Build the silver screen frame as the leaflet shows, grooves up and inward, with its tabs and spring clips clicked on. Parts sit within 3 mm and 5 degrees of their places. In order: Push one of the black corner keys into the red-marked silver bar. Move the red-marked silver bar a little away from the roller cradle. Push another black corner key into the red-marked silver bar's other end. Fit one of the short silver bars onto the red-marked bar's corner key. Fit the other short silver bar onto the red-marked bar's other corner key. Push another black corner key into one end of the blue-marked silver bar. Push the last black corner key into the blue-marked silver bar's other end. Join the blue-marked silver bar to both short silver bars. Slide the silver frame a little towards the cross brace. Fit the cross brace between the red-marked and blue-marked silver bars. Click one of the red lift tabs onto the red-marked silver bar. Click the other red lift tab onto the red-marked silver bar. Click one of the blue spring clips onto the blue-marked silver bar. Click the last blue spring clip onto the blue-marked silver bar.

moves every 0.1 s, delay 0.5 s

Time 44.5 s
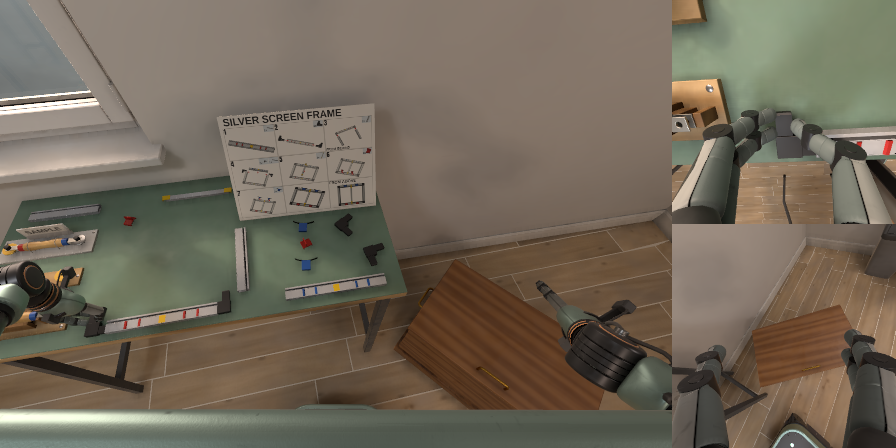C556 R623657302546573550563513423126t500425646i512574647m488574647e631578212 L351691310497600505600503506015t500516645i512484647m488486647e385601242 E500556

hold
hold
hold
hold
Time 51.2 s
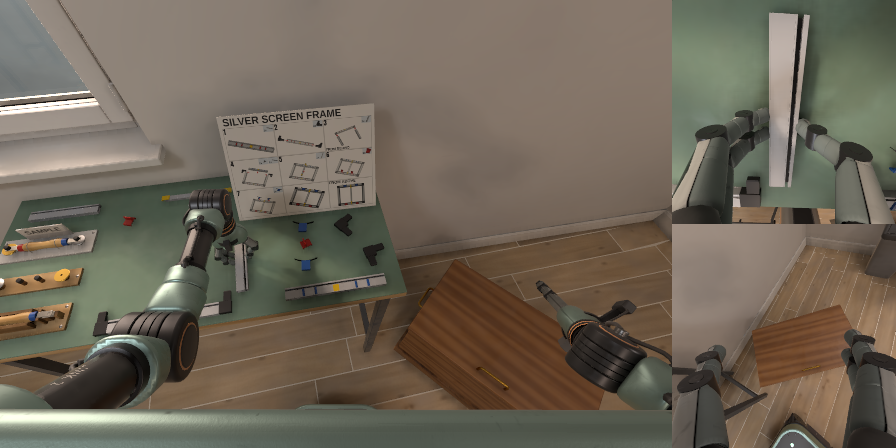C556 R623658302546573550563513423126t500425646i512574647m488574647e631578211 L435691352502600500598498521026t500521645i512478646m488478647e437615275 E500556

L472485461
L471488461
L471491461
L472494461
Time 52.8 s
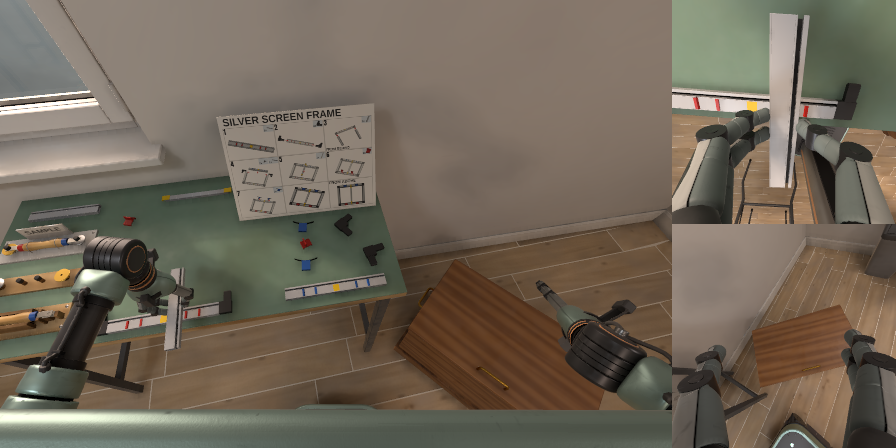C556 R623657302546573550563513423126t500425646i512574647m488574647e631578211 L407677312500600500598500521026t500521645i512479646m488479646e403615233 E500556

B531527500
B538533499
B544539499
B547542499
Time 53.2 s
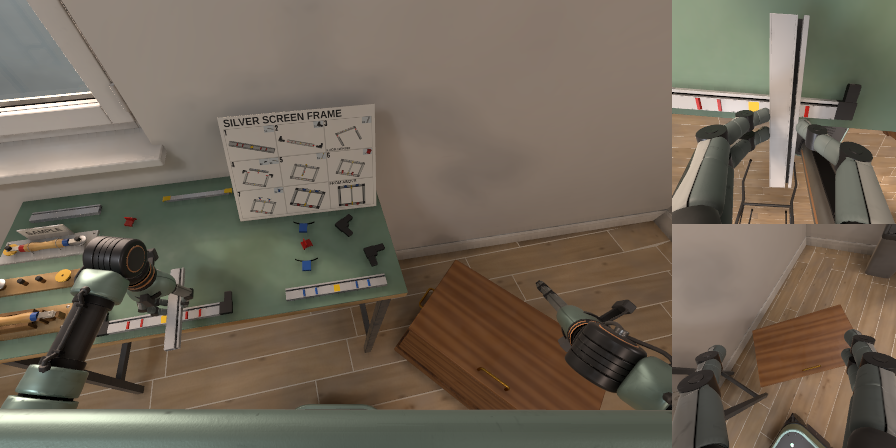C556 R622658303546573550563513423126t500425646i512574647m488574647e629578213 L406676313500600500598500521026t500521645i512479646m488479646e401616235 E500556

B548543500
B549543500
B546541499
B543538499
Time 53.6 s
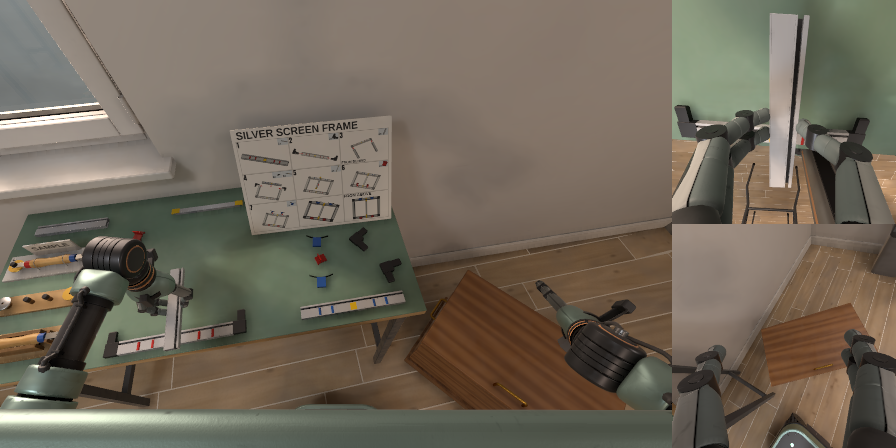C556 R622657302546573550563513423126t500425646i512574647m488574647e632579210 L406676313500600500598500521026t500521645i512479646m488479646e404615231 E500556

B538534500
B531527500
B523520500
L502497497501500500500 B514513500
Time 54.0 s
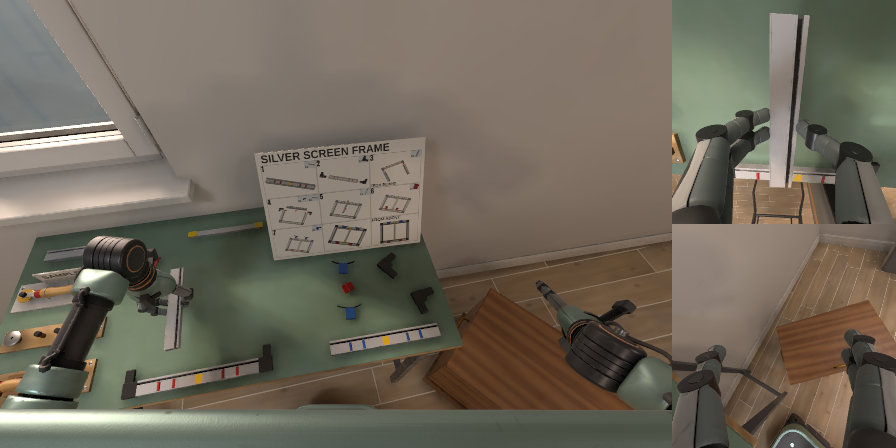C556 R623657302546573550563512423126t500425646i512574647m488574647e631578211 L407677312500600500598500521026t500521645i512479646m488479646e403615233 E500556

hold
hold
hold
hold
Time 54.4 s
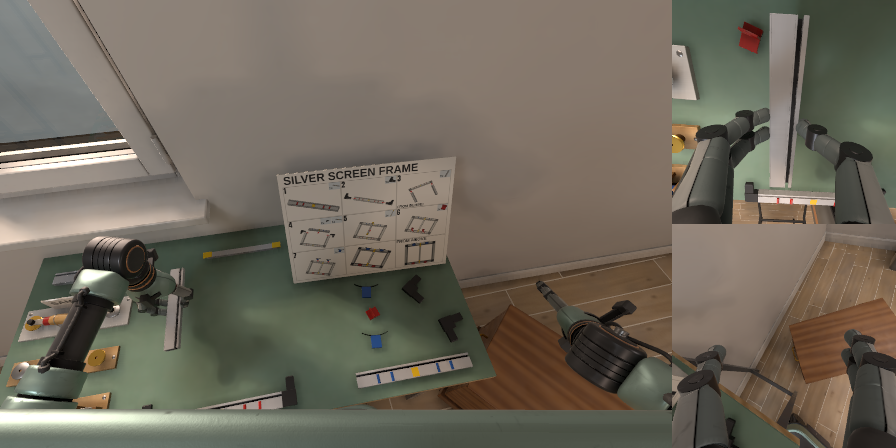C556 R623657301547573550563512423126t500425646i512574647m488574647e632578210 L407677312500600499598500521026t500521645i512479646m488479646e404615232 E500556

hold
hold
hold
hold
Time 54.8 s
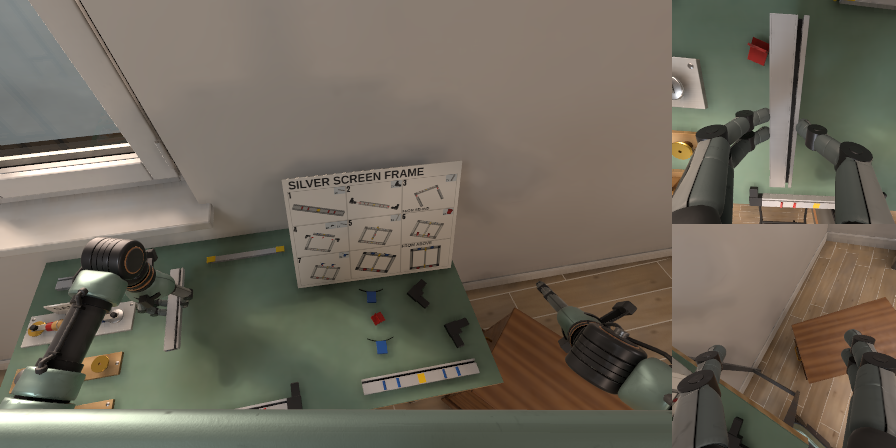C556 R623657302546573550563513423126t500425646i512574647m488574647e631578212 L406676312500600500598500521026t500521645i512479646m488479646e402615233 E500556

hold
hold
L497499490
L494500479
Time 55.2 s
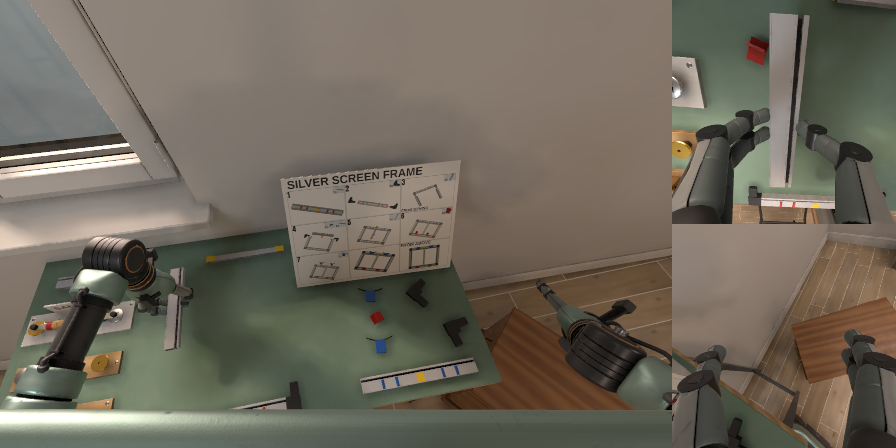C556 R623657302546573550563512423126t500425646i512574647m488574647e631578211 L407677312500600500598500521026t500521645i512479646m488479646e403615233 E500556

L490503467500501500500
L487506458
L487510455500501500500
L489514458
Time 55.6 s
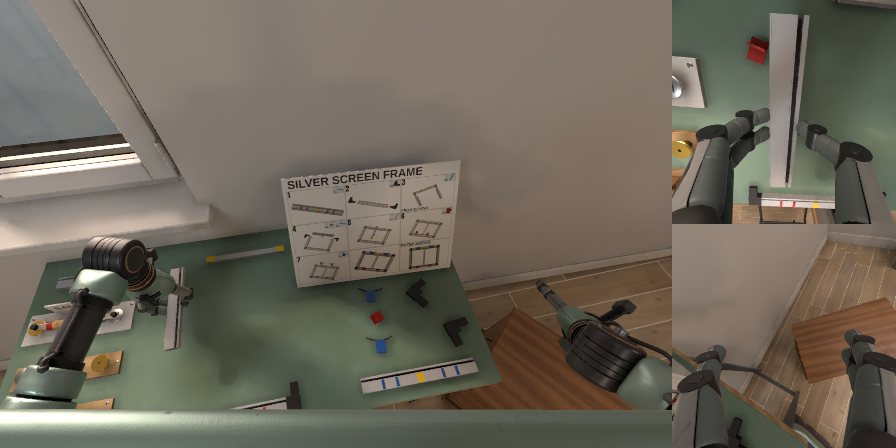C556 R623657302546573550563513423126t500425646i512574647m488574647e631578212 L406676312500600500598500521026t500521645i512479646m488479646e402615233 E500556

L491520468
L494522481
L497519491
L500513498500501500500
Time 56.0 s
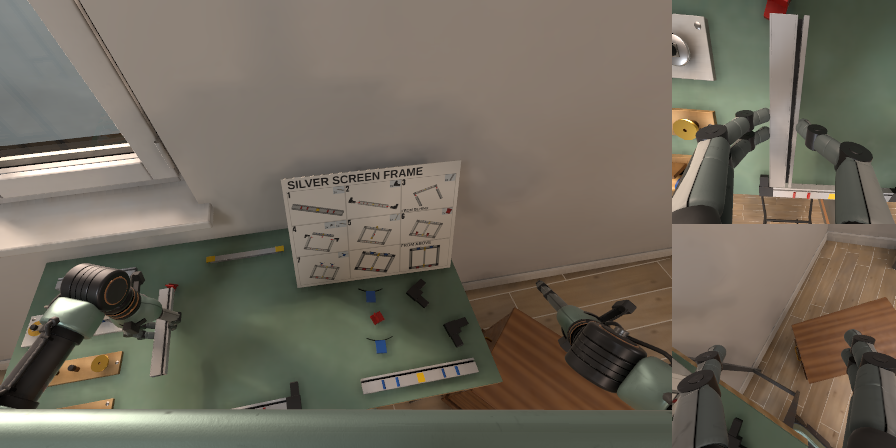C556 R623657302546573550563513423126t500425646i512574647m488574647e631578212 L402679295500600500598500520026t500521645i512479646m488479646e390604219 E500556

L500508500
L500505499
L500502499
L500501500
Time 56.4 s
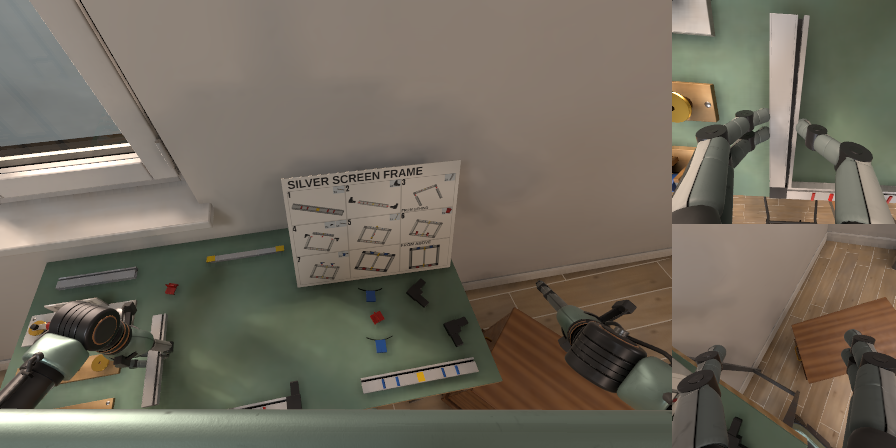C556 R623657302546573550563513423126t500425646i512574647m488574647e631578212 L399688286500600500598500520026t500521645i512479646m488479646e389601212 E500556

hold
hold
hold
hold
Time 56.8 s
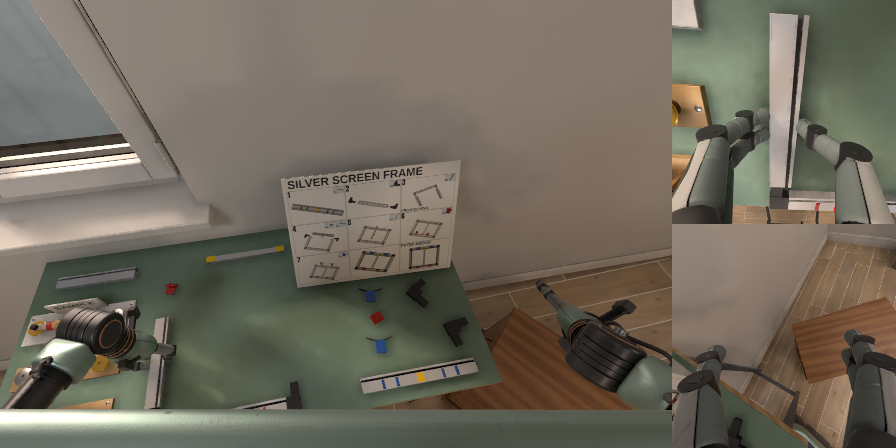C556 R623657302546573550563513423126t500425646i512574647m488574647e631578212 L399691285500600500598500519026t500521645i512479646m488479646e391603212 E500556

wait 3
L501500499
hold
hold
L500499500
hold
Lt500486495i500512495
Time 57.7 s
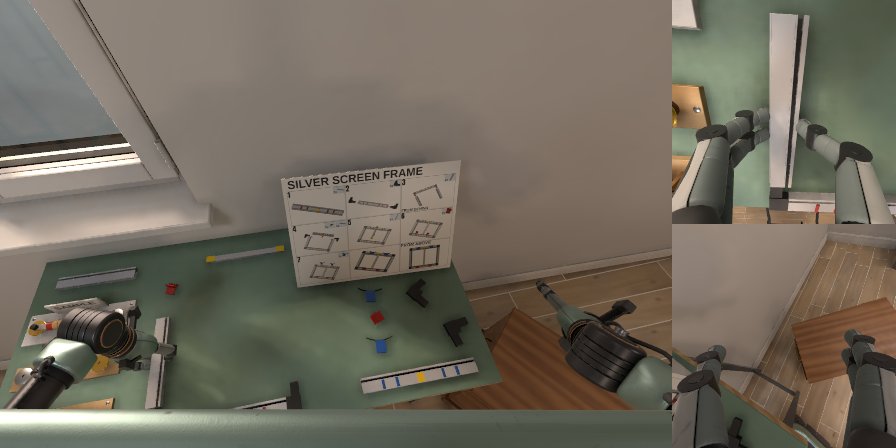C556 R623657302546573550563513423126t500425646i512574647m488574647e631578212 L399691286500600500598500519026t500521645i512479646m488479646e392604212 E500556

L499500500
hold
L499501500
L499501498
L500501496
L501500493
